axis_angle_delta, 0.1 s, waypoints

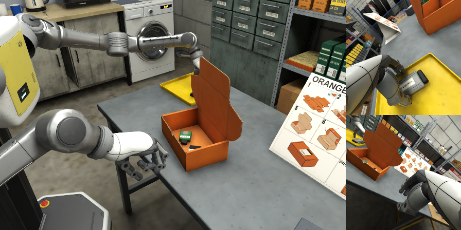R 505 -395 202, 19 6 -98, 93 31 20, 26, tips 15 30 134, 25 71 136, 7 72 135, -11 44 72. L 790 297 33, 0 0 -100, -55 84 0, 70, tips 12 -7 134, 26 -94 136, 7 -94 135, -11 -43 71. Base. Camera 522 -872 667, 8 83 -55, 99 -12 -3

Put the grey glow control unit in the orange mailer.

right position: 0.0 -0.1 0.0; gripper: 2.7; thumb: 0.0 0.0 0.0; middle: 0.0 0.0 -0.1; ring: 0.0 0.0 0.0
left position: 0.0 0.1 -0.6; rotation: 0.59 -0.79 0.18 0.1; thumb: 0.0 0.0 0.0; index: 0.0 0.0 0.0; middle: 0.0 0.0 0.0; ring: 0.0 0.0 0.0
base: 0.0 0.0 0.0
